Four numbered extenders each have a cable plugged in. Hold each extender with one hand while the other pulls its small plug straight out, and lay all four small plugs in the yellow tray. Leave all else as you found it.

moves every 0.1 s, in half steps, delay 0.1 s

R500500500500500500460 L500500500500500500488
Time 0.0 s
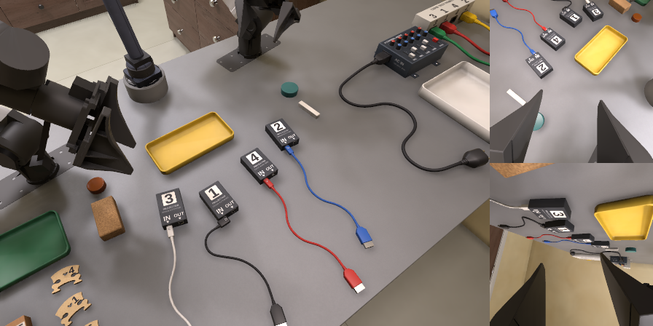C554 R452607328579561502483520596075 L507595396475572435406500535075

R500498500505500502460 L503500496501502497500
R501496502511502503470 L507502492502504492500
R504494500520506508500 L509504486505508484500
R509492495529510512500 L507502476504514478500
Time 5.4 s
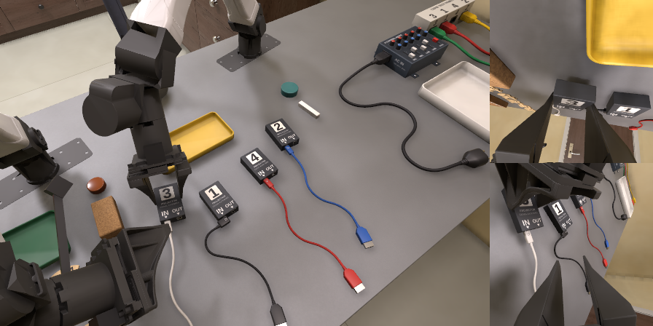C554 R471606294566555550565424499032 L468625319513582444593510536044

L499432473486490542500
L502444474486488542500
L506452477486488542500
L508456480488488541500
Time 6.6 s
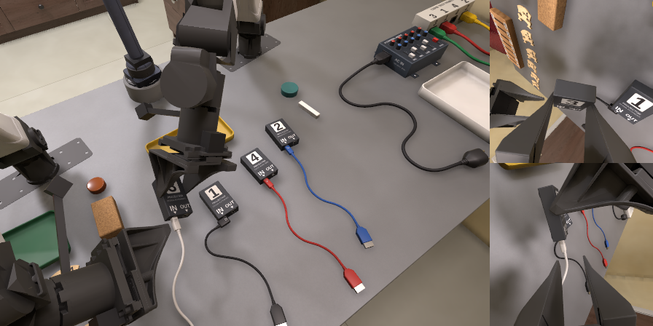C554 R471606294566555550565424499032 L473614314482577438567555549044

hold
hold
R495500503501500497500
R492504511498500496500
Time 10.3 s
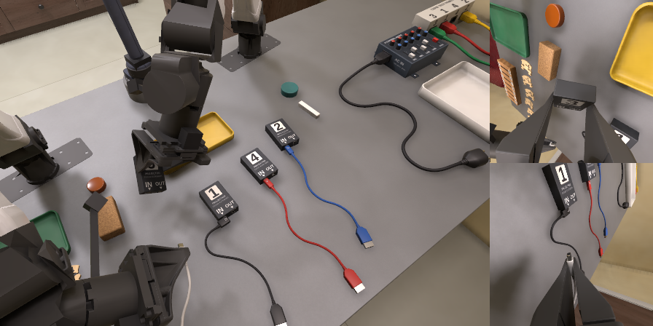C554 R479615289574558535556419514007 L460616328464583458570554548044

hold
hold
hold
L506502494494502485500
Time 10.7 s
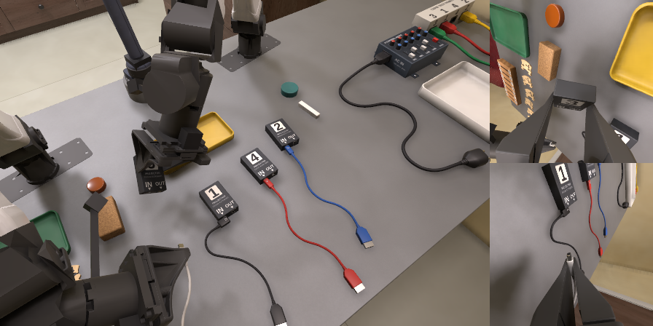C554 R479615289574557535556419514007 L460616328464583458570554548044

L518512479487504464500
L529514462482506444500
L529514453477508435500
L526514452475508432500
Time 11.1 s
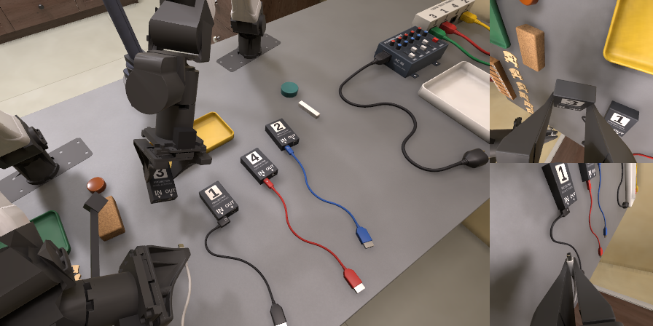C554 R479615289574557535556419514007 L467620322497585448587528540044

L519516456476508434500
L508526464482510446500
L498538479489508463500
L494546492496506480500
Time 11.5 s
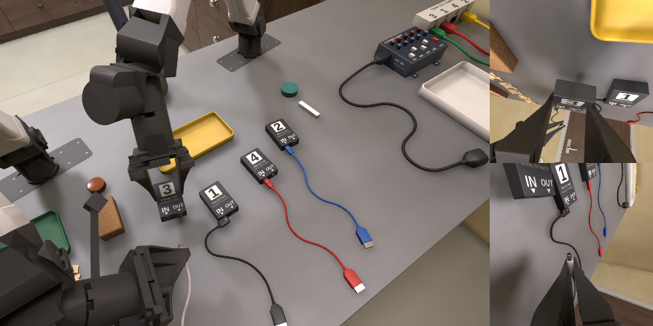C554 R479615289574557535556419514007 L469627318521578441594500534044

L492548502500504491500
L497542506504502495500
L499534507505502497519
L501524506
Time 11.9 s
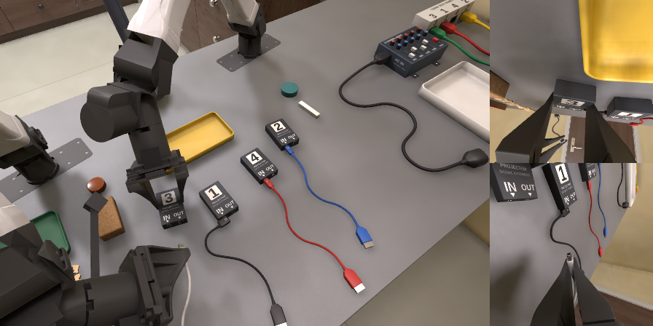C554 R479615289574557535556419514007 L468631319522578441594498533055

hold
L499522507505500497500
L500514504
L501492502501500497500
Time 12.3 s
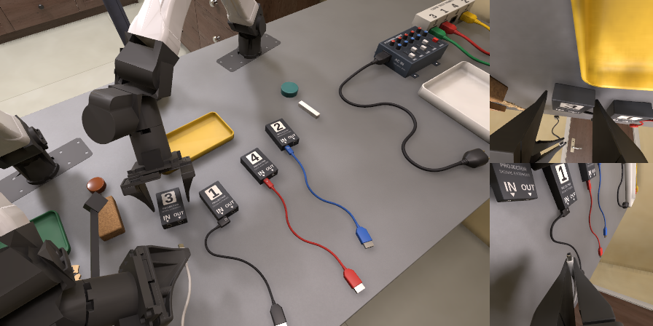C554 R479615289574557535556419514007 L469633319522579442594497533063

R501502493 L499468498
R499500498 L499446498497500499500
R497500506496500502500 L502428499
R490500519491502505500 L517424498492494502500
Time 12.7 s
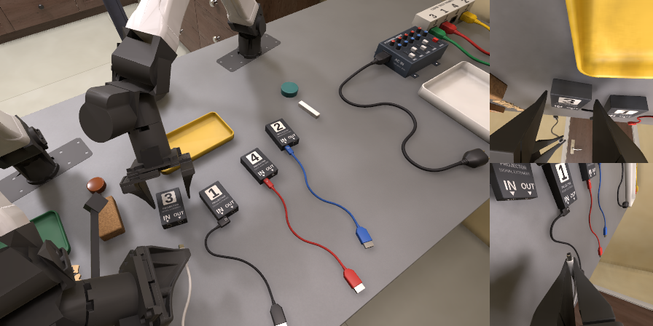C554 R478615290574558535557419515007 L470626320523579444594496533063

R487498534482502505500 L535432502488486504500
R480496560474500507500 L563452516488478504500
R475496581469498510500 L590474538492472502500
R465496600466498513500 L607494556497470499500
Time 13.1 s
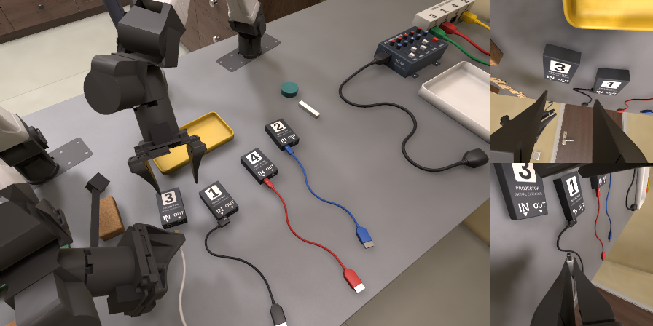C554 R474615303570567524561426529007 L482620325529577443589500546063

R460496612465498514500 L604502563499470498500
R453498616464498517500 L593502559499474498500
R449504613465500519500 L578500549500478500500
R449506609462500518500 L554498533500484500500
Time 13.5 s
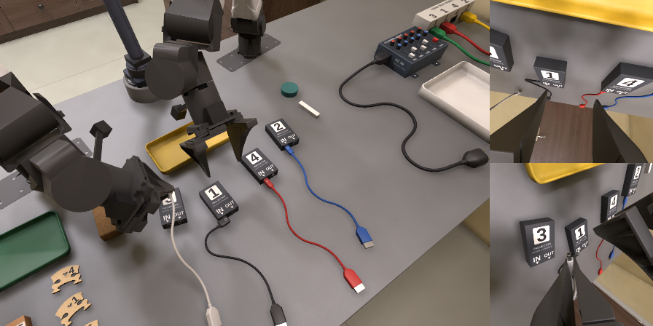C554 R466614325563578507567442547007 L499621335538578450581499559063

R453508611462498514500 L532498517
R465512605467494506500 L516496509
R477522594473490501500
R484538576482486500500
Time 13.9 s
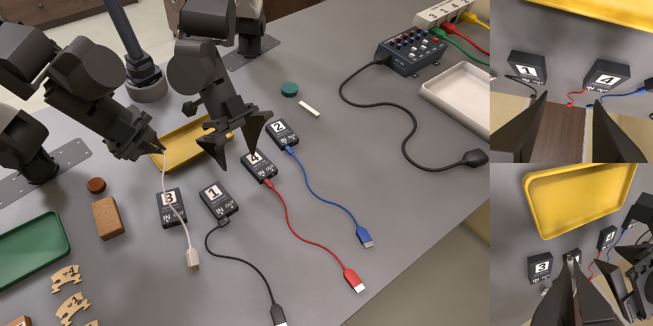C554 R461616345561579494564455562007 L501622337539578451579498561063

R488546554489488501500
R489544531496492505500
R488538516498496505500
R491526505
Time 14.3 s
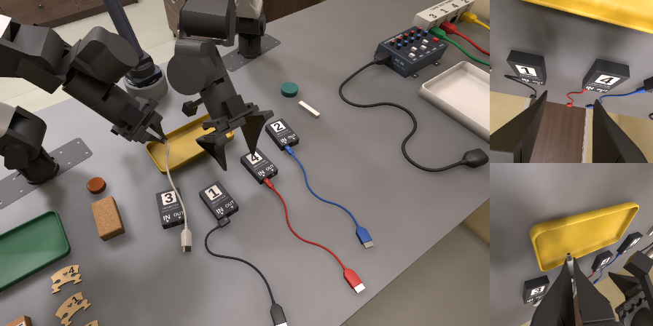C554 R459624351559580495562459567007 L501622337539578451579498561063

R496514500499500503500 L504494500
hold
hold
hold
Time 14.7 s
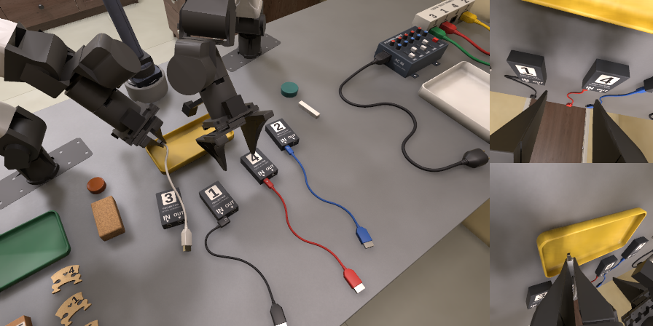C554 R458625351558581495562459567007 L501622337539578451579498561063

R505506502501500497500
R508512502502502495500
R509522504503502496500
R504528503504502498500
R498526501503500501500
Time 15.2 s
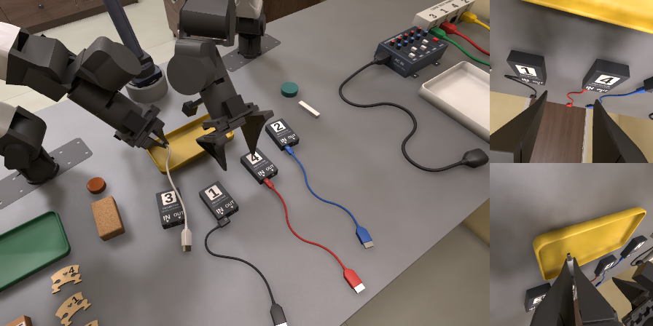C554 R460627351560580496562457566007 L501622337539578451579498561063

R494520501502500504514
R502506504499500503500
R508496507499502498500
R506496506498502501500
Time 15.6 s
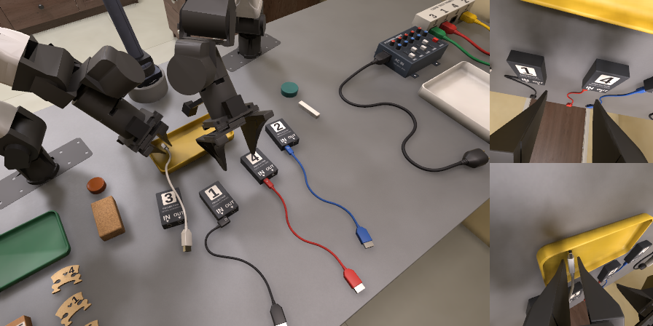C554 R460629352560580496562457566021 L501622337539578451579498561063

R500496504499500503500
R487486498500496504500
R473472492502494508511
R466450484506488503500
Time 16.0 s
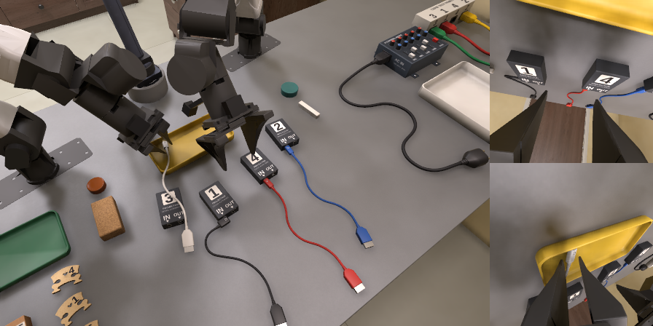C554 R458629352557582496562459567030 L501622337539578451579498561063

R469434471515484499500 L503496501
R484428449523486492500 L493500495500498500500
R503432428528490489500 L480504488504498498500
R514444407533498489500 L464506471
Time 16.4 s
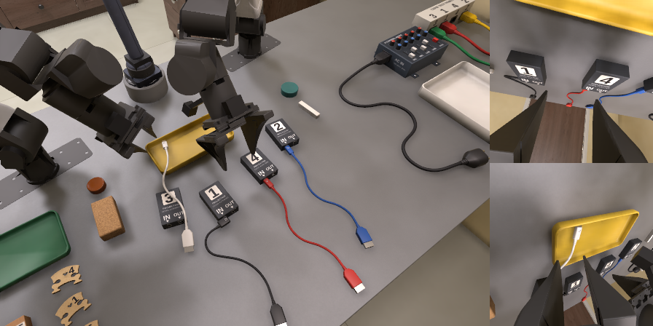C554 R453617344557581510557452567032 L500622337540578451579498561063

R516458394536506495500 L451506458503500496500
R519470395538512500500 L450506452
R522474397540512503500 L455506454502502499500
R529474405541510505500 L469506462500502500500
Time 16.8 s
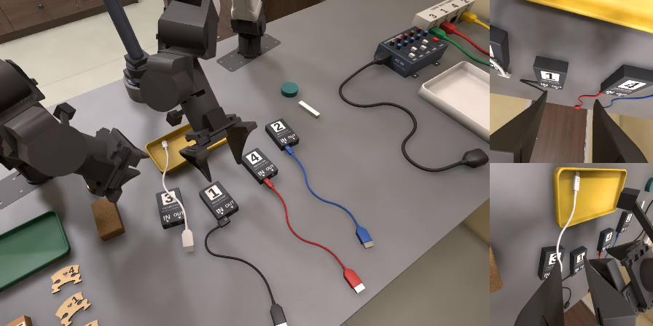C554 R456610324560576527558436550032 L491622329540578452579497561063

R534474411541510505500 L481506476
R543474416540508503500 L489506488499500498500
R552476420540506503500
R567478426540504503500 L495504496
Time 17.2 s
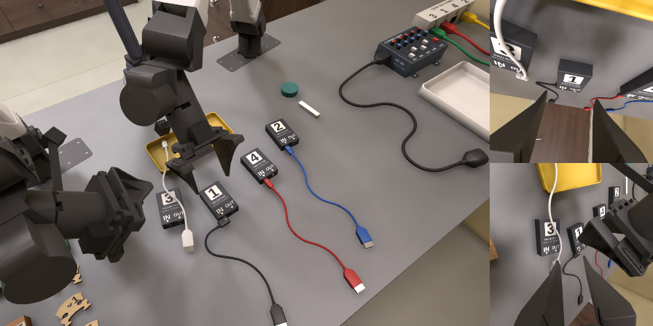C554 R464605307559568543563428528032 L488622325540578451580497560063

R580480433540504503500 L495504496500500500500
R584484441532504501500
R582492454525504500500
R575498478514502497500
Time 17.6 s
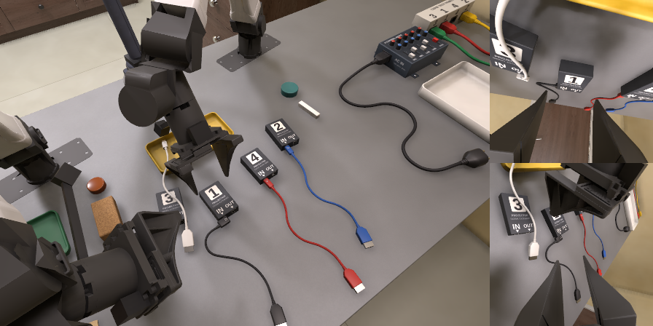C554 R481600293560557556565424508032 L488622325540578451580497560063

R563502498504500495500
R542498514501498497500
R526494518501498497500
R514496513502498499500
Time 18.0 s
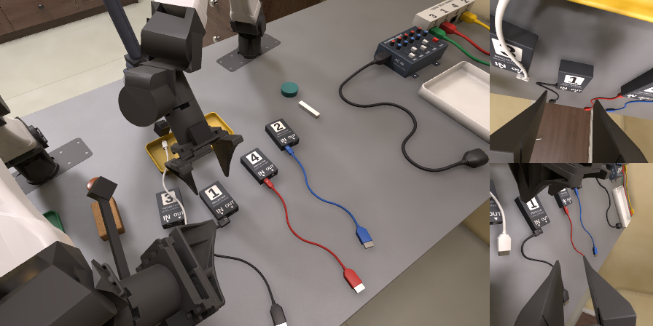C554 R489600295560556558564423508032 L488622325540578451580497560063

R506496506
hold
hold
L502510492
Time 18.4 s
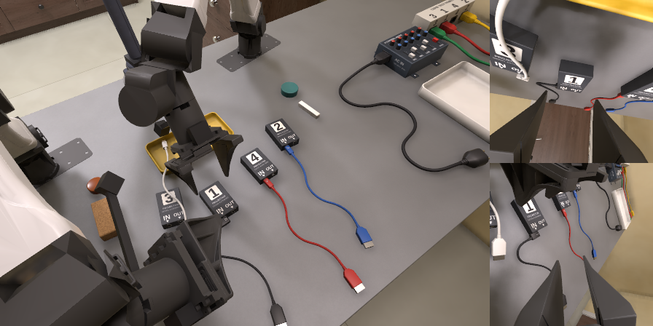C554 R489600295560556558564423508032 L488623324540578451580497560063

L507518487498500501500
L508528485
L514536488
L515546494
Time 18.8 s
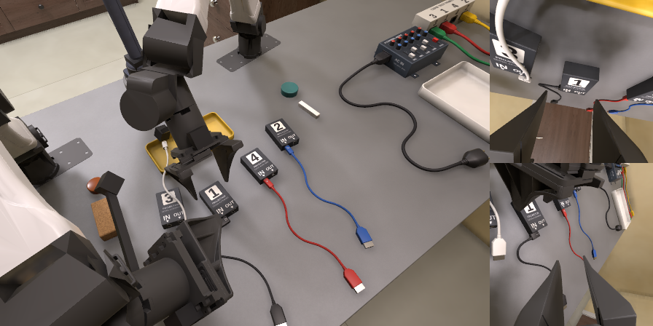C554 R489600295560556558564423508032 L489625322539577449580499560063

L513550500
L509544504504500500500
L506536506504500500460
L503526505504500500460
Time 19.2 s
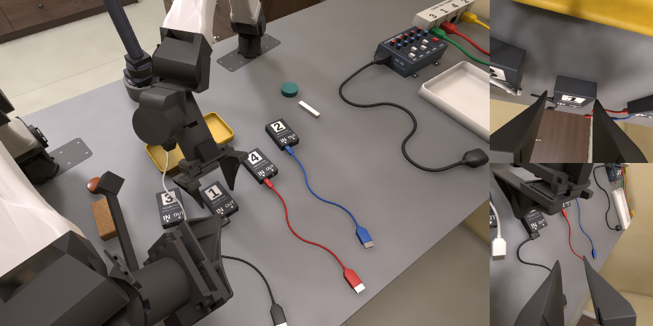C554 R489600295560556558564423508032 L491631322540577450580498561050

L502520504504500500460
L504520507506500499490
L506520506506500499490
L506520506504500500490
L503518505
L503512505
L502502504503500501500
L499480498499500503500
L496456493497502506500
L492438489492502518500
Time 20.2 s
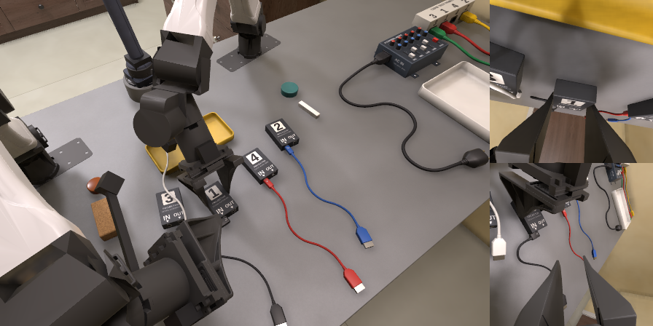C554 R489600295560556558564423508032 L490631322539578451580498560044

L490426481486502528500
L491422475480500535500
L496428475478500539500
L500436475478500539500
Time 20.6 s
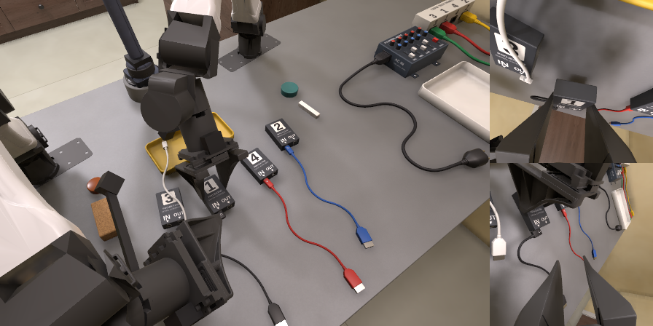C554 R489600295560556558564423508032 L489621320521581446579519559044

L504446478480500540500
L505456479480500540500
L508460482482498539500
L514460484481498537500
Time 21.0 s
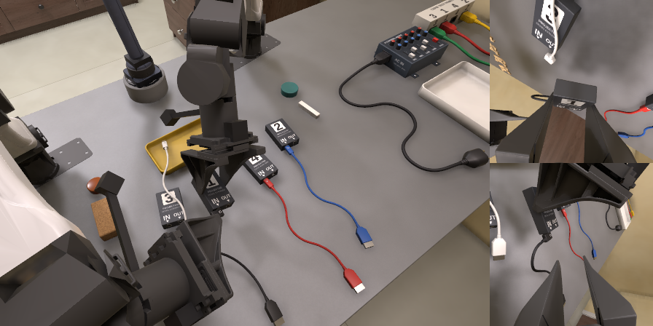C554 R489600295560556558564423508032 L489616318502580440572541556044

L518458483482496534500
L520464487485496524500
L519470490490496515500
L513476491490496507500
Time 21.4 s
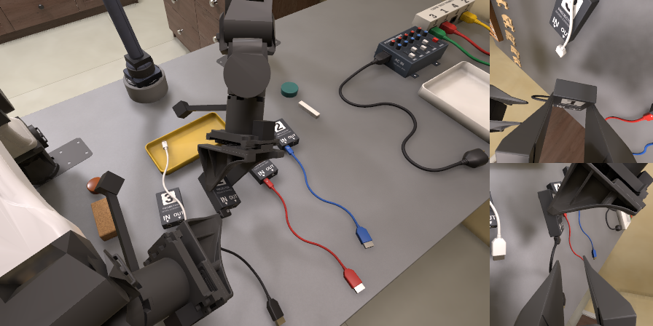C554 R489600295560556558564423508032 L493614317489576436562555556044

hold
hold
hold
hold
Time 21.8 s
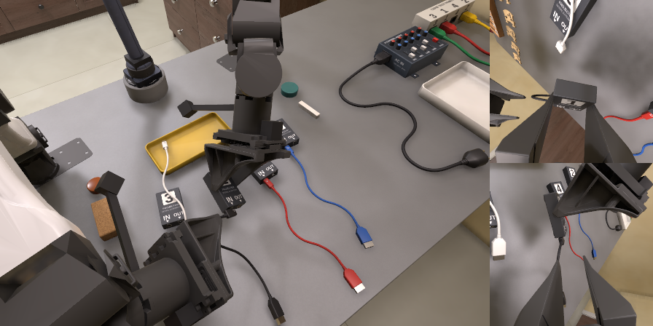C554 R489600295560556558564423508032 L494614317489576436560556556044

hold
R499502503
R497510506501502497500
R502524521
R512530535
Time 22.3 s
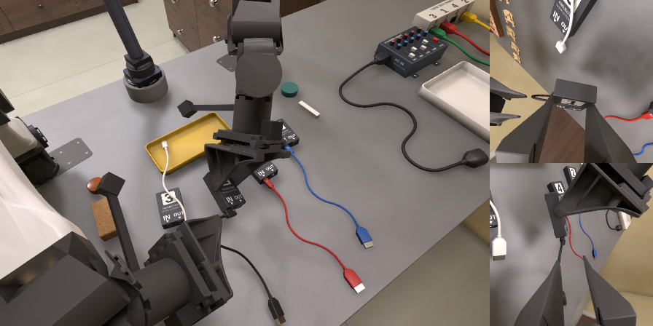C554 R489602296560555558564423507032 L494614317489576436560556557044

R523530540499500498500
R532528539
R535528536498500501500
R530526531498500501468
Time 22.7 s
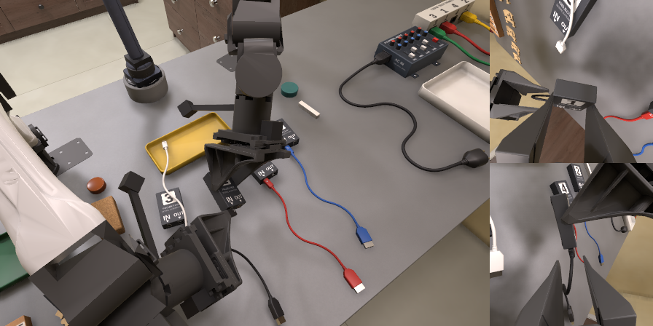C554 R494610302560555558564423507032 L494614317489576436560556556044

R520518521
R508510511
R503504505501500502500
hold
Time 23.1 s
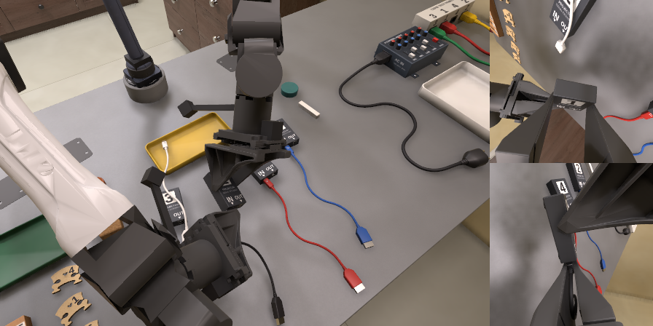C554 R497613305560555557564423507006 L493614317488576436561556556044

hold
R505506493495502498500 L488482502496504505500
R509508479491504496500 L475490513502508508500
R514510470485504492500 L469494523506510511500
R519512458479504491500 L459498533510514515500
R522514448474506489500 L448502546516518517500
R525516437470508486500 L438504558520520521500
R528516426465510485500 L427508571524524524500
R534518414461512482500 L416510581530528527500
R537520403456514481500 L405512594534532530500
R539520395452516478500 L397512605538534532500
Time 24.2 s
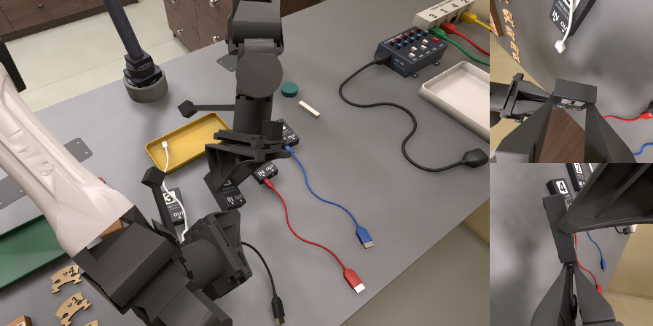C554 R497614304561556556564423508006 L492615318487577438561555557044

R539518395 L398510602536534533500
hold
hold
hold
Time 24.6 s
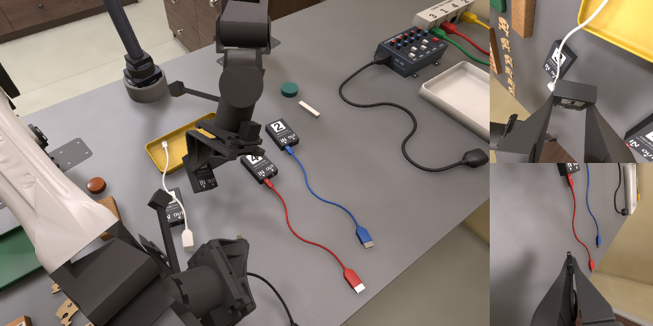C554 R502615292569559541557420518006 L481618331470584454562554558044

hold
hold
L508498494496498484500
L525508482495494462500
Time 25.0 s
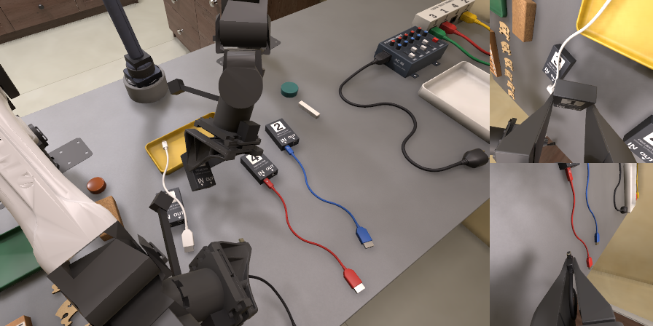C554 R502615292570559541557420518006 L481618330473584454563552558044

L536514474494494442500
L536512465493494431500
L532512462493494427500
L526512464494494429500
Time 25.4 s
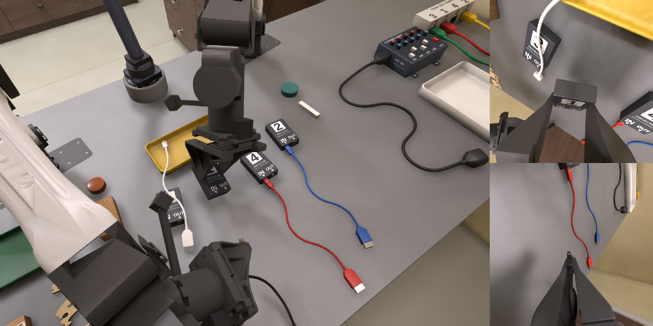C554 R502615292570559541557420518006 L488621326508587451575527560044

L512516467494498442500
L498524471495500457500
L492538486498502476500
L492548498503502489500
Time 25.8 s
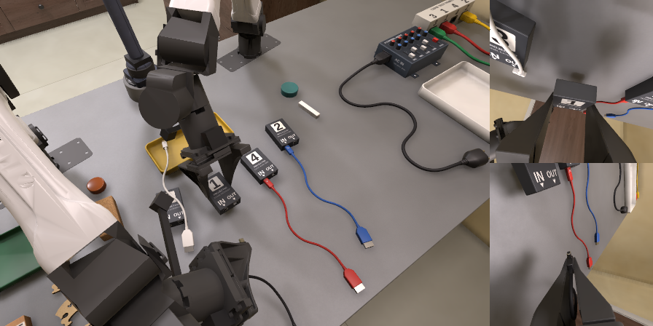C554 R502615292570559541557420518006 L490627321539577449579500561044

L496540505504502495500
L499532507503502496519
L501522506503502496500
L502520508
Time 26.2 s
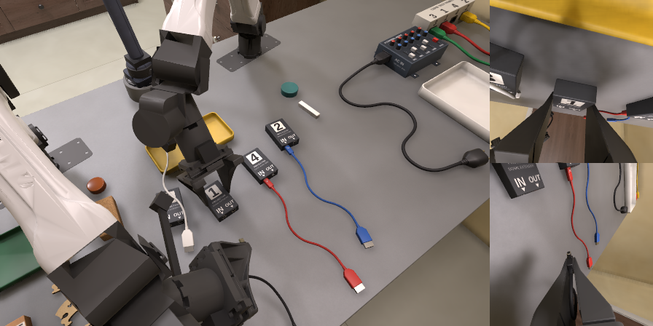C554 R502615292570559541557420518006 L490632322540577450580498560063

hold
L501512506504500498500
L501500502
L499484503502500499500
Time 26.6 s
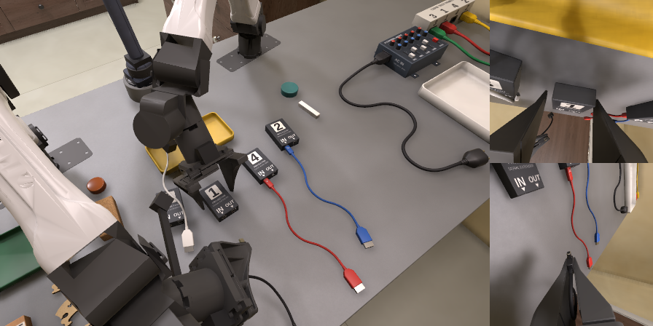C554 R502615292570559541557420518006 L490632322540577450580498560063

R504506495 L497460499
R502504499494500501500 L501436497497500499500
R496502509491500500500 L506426499492500502500
R491498525487500500500 L517430507491502505500
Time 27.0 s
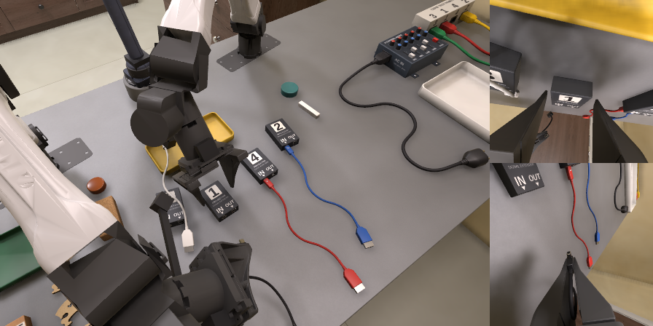C554 R502616292570560539557421520006 L491626323540578452579496561063

R482492546480500501500 L533452528491504505500
R476486561472500503500 L552478554493504504500
R466484581466500504500 L565500579
R460486599465500507500 L567506587500502500500
